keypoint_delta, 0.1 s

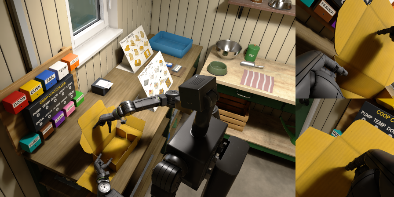R -198 1032 947, -31 93 -20, -95 -31 4, 59, tips 13 -10 103, 14 85 105, 5 37 62, -9 34 55, -18 33 50. L -168 1141 831, 39 9 92, 92 1 -39, 38, tips 19 -6 105, 16 -74 108, 5 -38 53, -8 -37 47, -18 -35 43. Base. Camera 1210, 4 64 77, 100 -6 0

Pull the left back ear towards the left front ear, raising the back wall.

R466514515515502501505506502t500500500i499507497m500500500r500500500l500500499 L500505500496499502504500499t494498500i497499499m500500500r500501501l500500500 B500500500
